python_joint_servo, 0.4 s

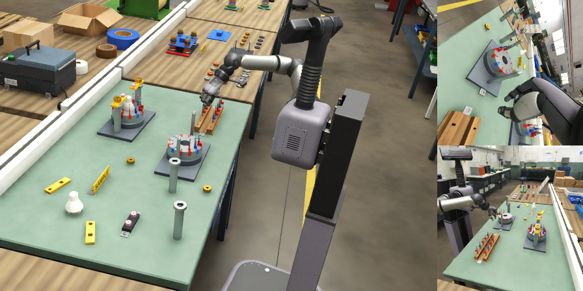R joints 114 72 77 118 -67 -56 -39, 450 -137 147, 24 -1 -97, 22 97 4, 5, tips 13 26 105, 13 52 105, 6 37 62, -9 34 55. Torso joints 721. Base. Camera -157 1504 1000, 27 -82 -51, -92 -37 11
arm.servo_j([1.992, 1.262, 1.345, 2.059, -1.167, -0.976, -0.688])
arm.gripper.move(0.005)
arm.move_thumb(0.013, 0.026, 0.105)
arm.move_index(0.013, 0.052, 0.105)
arm.move_middle(0.006, 0.037, 0.062)
arm.move_ring(-0.009, 0.034, 0.055)
torso.move(0.721)
base.move(0.000, 0.000, 0.000)

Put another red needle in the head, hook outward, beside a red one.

arm.servo_j([1.896, 1.221, 1.342, 1.615, -0.890, -1.225, -1.399])
arm.move_index(0.012, 0.053, 0.105)
arm.move_middle(0.006, 0.037, 0.061)
